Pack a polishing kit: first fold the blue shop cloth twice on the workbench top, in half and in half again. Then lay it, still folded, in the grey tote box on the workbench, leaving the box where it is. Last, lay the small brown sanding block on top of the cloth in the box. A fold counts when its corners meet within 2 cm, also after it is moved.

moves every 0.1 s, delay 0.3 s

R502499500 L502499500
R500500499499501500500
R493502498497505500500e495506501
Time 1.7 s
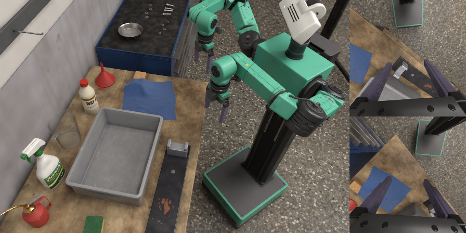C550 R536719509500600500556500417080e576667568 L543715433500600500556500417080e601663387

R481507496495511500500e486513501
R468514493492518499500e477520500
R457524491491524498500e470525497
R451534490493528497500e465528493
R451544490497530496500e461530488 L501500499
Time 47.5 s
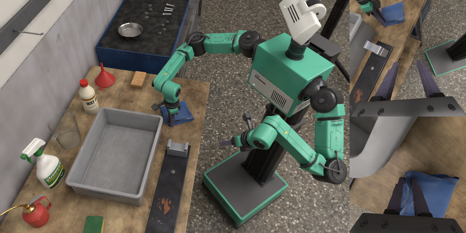C550 R500777468499600500467500594019e530704532 L557740416468583546593517533046e642724377

hold
R501501501500500500500
hold
hold
hold
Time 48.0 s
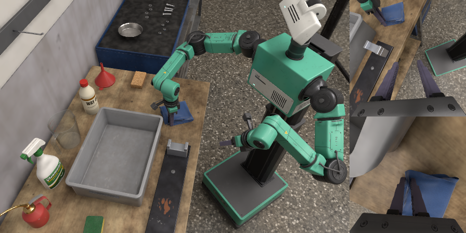C550 R500777468500600498467502594014e531704533 L557740416468583546593518533046e642724377

R501500500500500500507
R502499498500500500514
R502498497
R502497497500500500506
R502496497
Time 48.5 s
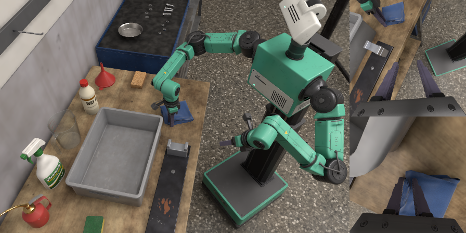C550 R500777468500600499467501594028e531704533 L557740416468583546593518533046e642724377

R502493497
R503485499
R504477501498500501500
R508472505494501505500
R512471509491501508500
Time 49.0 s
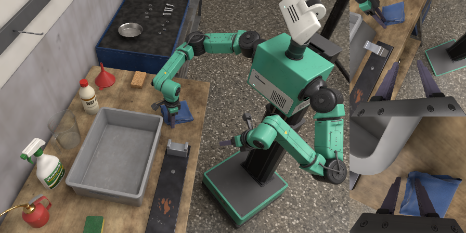C550 R501774467500600499467501594034e530704532 L557740416468583546593517533046e642724377

R513474510490501508500
R511480508491500506500
R507489504495500504500
hold
hold
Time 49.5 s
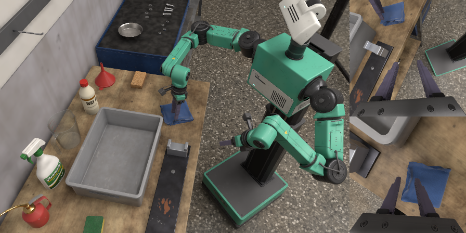C550 R505761470489598486467510594034e535697545 L558740416468583547593518533046e642724377

hold
R501499501500493499507
R501499501499484499518
R500500501498477499500
R500501500498473499511
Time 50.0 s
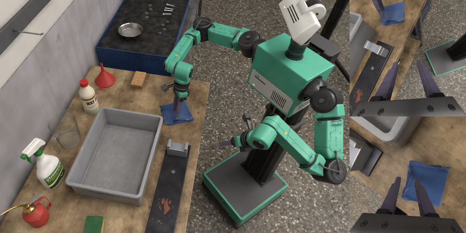C550 R506759470487598483466512593034e538695549 L557740416468583547593517533046e642724377

R500501499498470498500
R500500499497470498512
R500500500497470499500
R500501500498470499504
R501502500498470499500
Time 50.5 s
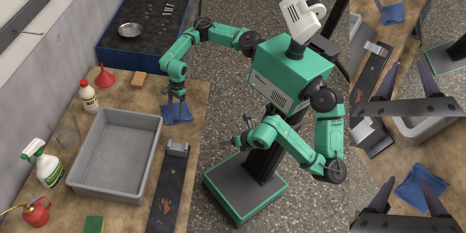C550 R506760470500597477428516568074e538696549 L557740416468583546593517533046e642724377

R501503500497470499500
R500505500498469499500
R500505500498469498500e491505484
R500505500498470498500
R500505499498471499500
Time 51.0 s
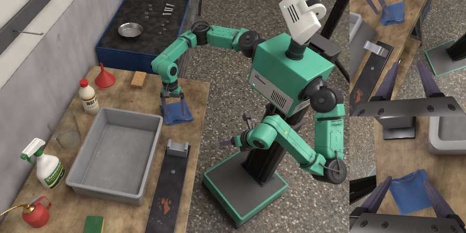C550 R505761470516596476404521519079e536698545 L557740416468583546593518533046e642724377

R500507500498475500500
R500508500498480500500
R500511500499488500500
R501514500
R500514500
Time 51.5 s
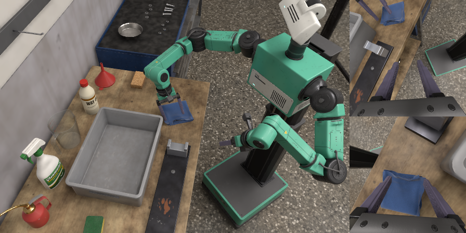C550 R504765470529594484408523469079e532701537 L557740416468583546593517533046e642724377

R499512500
R499509500
R499507500500500500500
R499504499
hold
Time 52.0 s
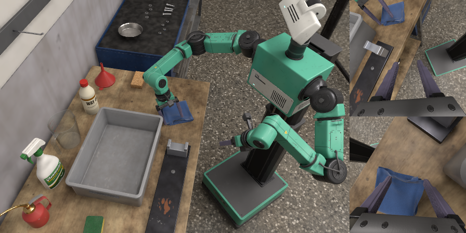C550 R504772470530594486410523463079e531704534 L557740416468583546593517533046e642724377

R501499500
hold
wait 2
R502499497501507500500
R503500495502514501500
R503500493503517503500
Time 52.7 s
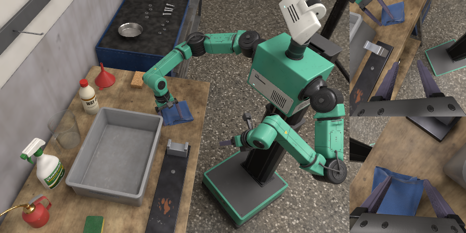C550 R503773470530594486410523463079e531705533 L557740416468583546593518533046e642724377

R503501493503517505500
R502503494504515507500
R502504495506511509500
R502504497507507510500
R502505498506503509500
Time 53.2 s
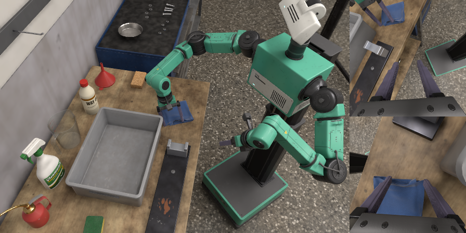C550 R504774467523596484403521485079e532704535 L557740416468583546593517533046e642724377

R501504499506501507500
R501503500505500505500
R501503500503500503500
hold
hold
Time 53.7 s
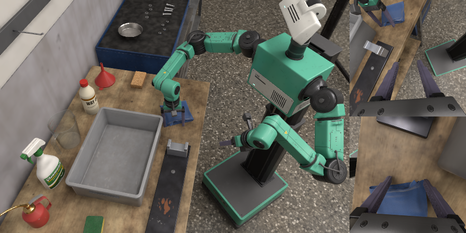C550 R504776465506600492400506498079e531704534 L557740416468583546593517533046e642724377

hold
R503501501
R504501501
R505501502
R506501503
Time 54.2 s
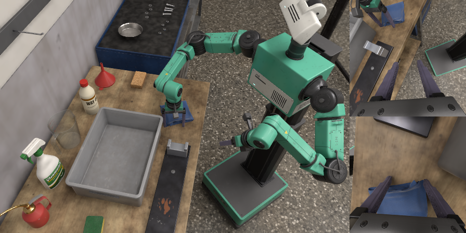C550 R504777465502600495400502498079e531704533 L557740416468583546593518533046e642724377

R506501503
R505501502
hold
hold
hold
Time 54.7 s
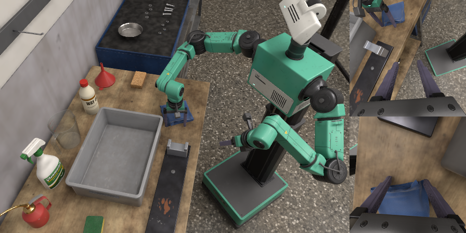C550 R506777466502600495400502498079e531704534 L557740416468583546593518533046e642724377

R504501502
R505501502
R506501502
R505501502
R504501502
hold
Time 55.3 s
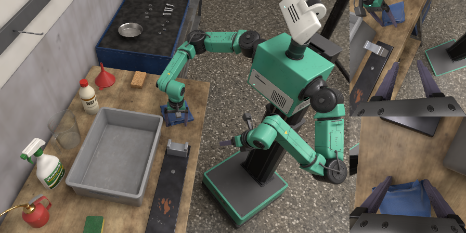C550 R507777466502600495400502498079e532704535 L557740416468583546593517533046e642724377

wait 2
R501498501
R501494501
R500488501499500499500
R500483501498500500500
R499479501496500501500
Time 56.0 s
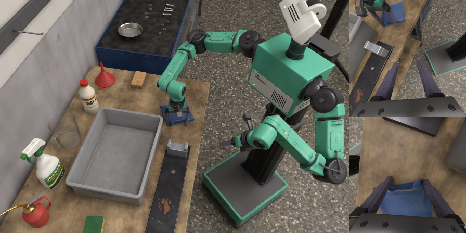C550 R508777466503600495400503498079e532703536 L557740416468583546593517533046e642724377

R498478501496500502500
R499485501
R501495500499500500500
hold
hold
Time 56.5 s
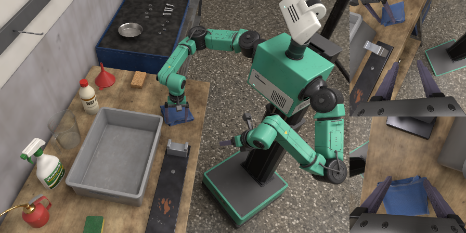C550 R507768467501600490400501498079e533700539 L557740416468583546593518533046e642724377

R496500501498495498484
R492500501497490496462
R489501501496487495500
R488502501495486494470
R488502501494486494500
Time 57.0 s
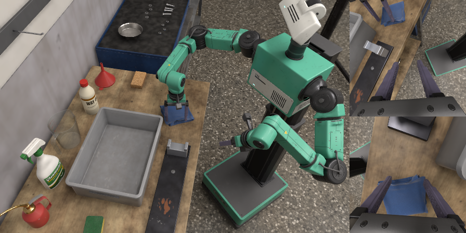C550 R506767467503599489400502495079e533700540 L557740416468583546593517533046e642724377

R489504501495488495500
R493509501497492498500
R498513500
R501514500
R502513500
